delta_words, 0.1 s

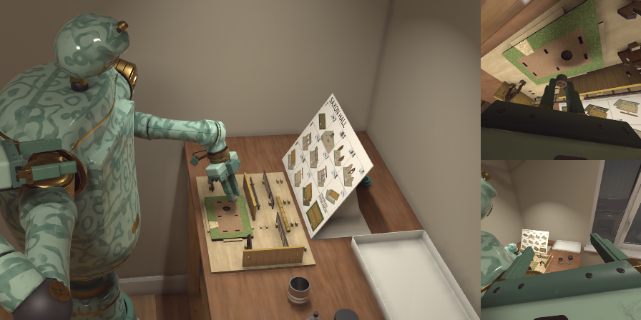R -288 652 931, 90 8 43, 44 -21 -88, 110. L 34 1191 1527, 36 91 -22, 51 1 86, 20. Base. Camera 1276, 3 57 82, 100 -5 0

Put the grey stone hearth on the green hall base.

R right 0 L left 19 down 26 away 11 ccw 4 close 20 B500500500
